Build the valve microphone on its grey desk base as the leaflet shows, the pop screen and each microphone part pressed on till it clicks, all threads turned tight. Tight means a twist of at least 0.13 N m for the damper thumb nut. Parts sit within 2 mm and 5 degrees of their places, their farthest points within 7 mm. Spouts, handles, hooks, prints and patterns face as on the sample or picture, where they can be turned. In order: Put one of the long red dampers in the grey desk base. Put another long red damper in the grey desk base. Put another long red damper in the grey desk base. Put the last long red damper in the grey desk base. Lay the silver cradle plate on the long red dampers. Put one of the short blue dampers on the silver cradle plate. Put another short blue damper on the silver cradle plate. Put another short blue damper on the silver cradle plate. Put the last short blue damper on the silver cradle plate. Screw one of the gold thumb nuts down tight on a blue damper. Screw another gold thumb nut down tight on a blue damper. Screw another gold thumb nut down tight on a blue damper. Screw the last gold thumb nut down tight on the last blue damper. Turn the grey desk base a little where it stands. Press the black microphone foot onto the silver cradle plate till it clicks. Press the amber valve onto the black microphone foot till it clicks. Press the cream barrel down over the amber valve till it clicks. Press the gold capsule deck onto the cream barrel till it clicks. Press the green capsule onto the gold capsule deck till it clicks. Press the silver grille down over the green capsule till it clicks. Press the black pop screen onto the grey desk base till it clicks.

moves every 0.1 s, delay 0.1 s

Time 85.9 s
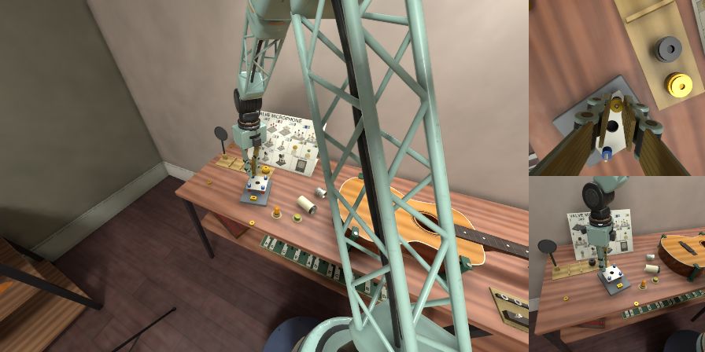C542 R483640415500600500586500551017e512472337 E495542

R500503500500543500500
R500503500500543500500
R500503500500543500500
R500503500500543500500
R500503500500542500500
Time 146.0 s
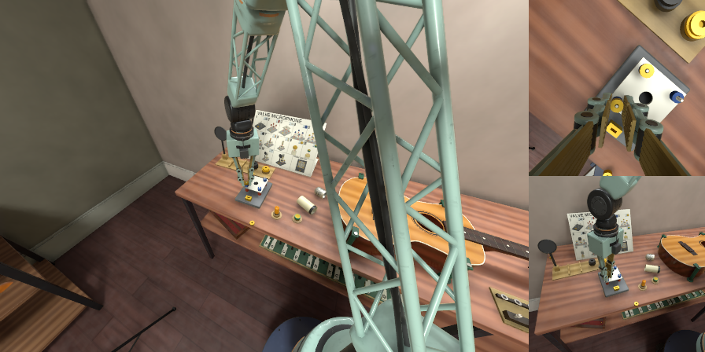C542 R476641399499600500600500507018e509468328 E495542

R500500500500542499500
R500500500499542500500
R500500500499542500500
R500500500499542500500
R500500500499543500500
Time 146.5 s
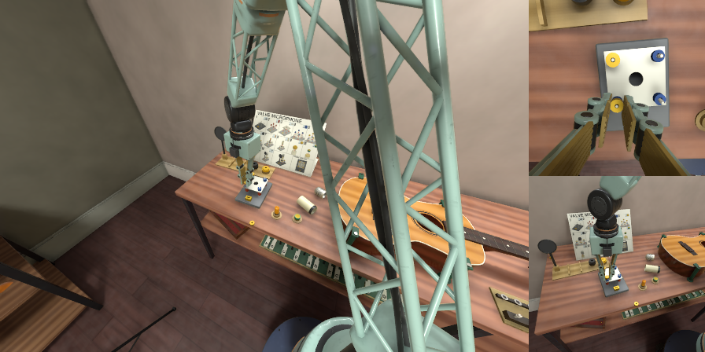C542 R476641399500600501576501435018e509468328 E495542

R500500500499543500500
R500499501499542500500
R500499501499542500500
R500500501499542500500
R500500500499542500500
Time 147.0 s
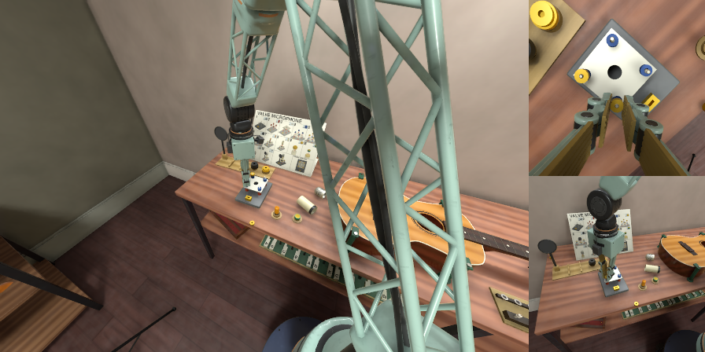C542 R476641400500600501509501400018e509468328 E495542

R500500500499542500500
R500500500499542501500
R500500500499542501500
R500500500500542501500
R500499500500532501500
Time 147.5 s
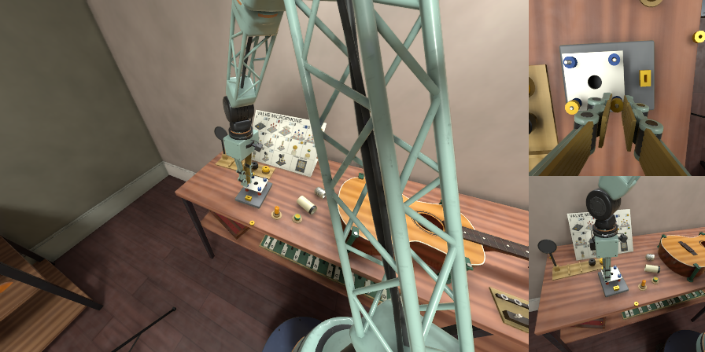C542 R476641400501600500438501422018e508468329 E495542

R500499500500515501500
hold
R500499500500500501500
R500499500500500501510
R500499500500500501509
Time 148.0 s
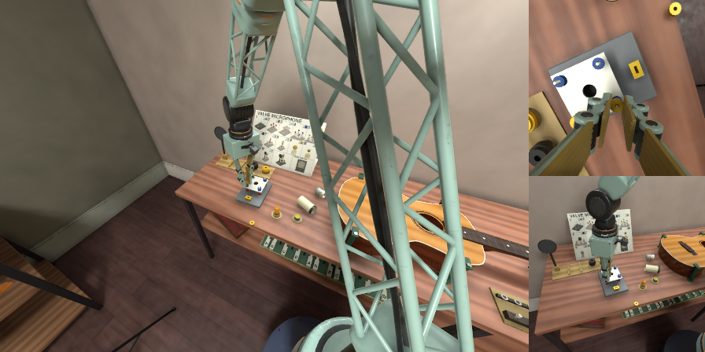C542 R476641400501600500418501443018e508468329 E495542

hold
hold
hold
R500501500500488500500
R500501500500471500500
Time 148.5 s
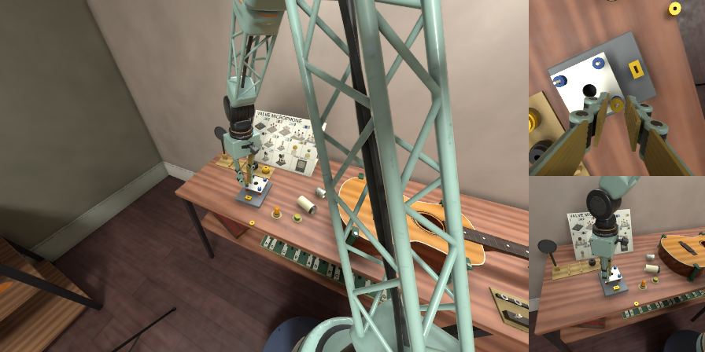C542 R476641400500600500419500442027e509468328 E495542

R500500500499460500500
R500499500499457500500
R500500500500457500500
R500500500500457500500
R500500500500457500500
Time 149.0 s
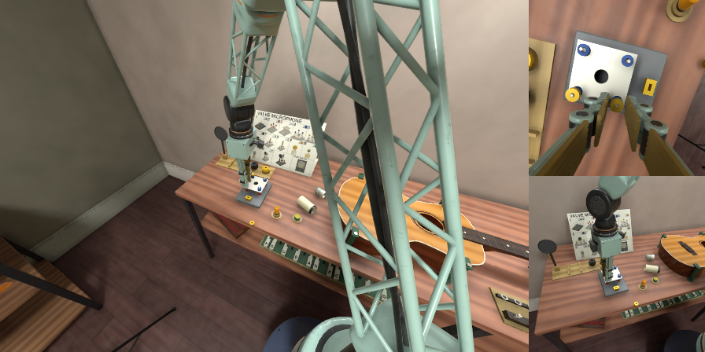C542 R476641400500600500478500402027e509468329 E495542

R500500500500457500500
R500500499500457500500
R500500500500457500500
R500500500500458500500
R500500500500457500500
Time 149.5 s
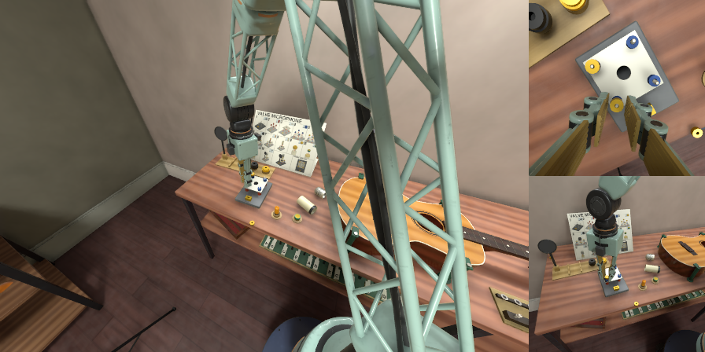C542 R476641400500600500553500415027e509468329 E495542

R500500499500458500500
R500500500500458500500
R500500500500459500500
R500500500500459500500
R500500500500459500500
